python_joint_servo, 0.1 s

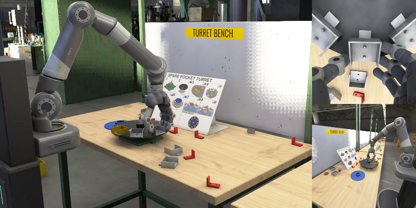R joints 25 19 5 113 -16 54 -32, 511 -174 950, 1 0 -100, 100 -3 1, 55, tips 0 -39 176, 30 39 178, 0 39 178, -30 32 177. Torso joints 726. Base. Camera -564 -1423 1450, 63 74 -23, 76 -65 -3
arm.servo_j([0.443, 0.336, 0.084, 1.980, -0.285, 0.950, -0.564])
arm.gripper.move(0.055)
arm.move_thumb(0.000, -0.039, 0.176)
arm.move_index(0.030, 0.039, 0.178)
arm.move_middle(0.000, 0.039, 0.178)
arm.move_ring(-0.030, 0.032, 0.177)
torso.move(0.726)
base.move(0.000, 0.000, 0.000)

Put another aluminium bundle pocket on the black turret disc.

arm.servo_j([0.443, 0.333, 0.084, 1.979, -0.285, 0.953, -0.566])
arm.gripper.move(0.057)
arm.move_thumb(0.000, -0.041, 0.176)
arm.move_index(0.030, 0.040, 0.178)
arm.move_middle(0.000, 0.041, 0.178)
arm.move_ring(-0.030, 0.033, 0.177)
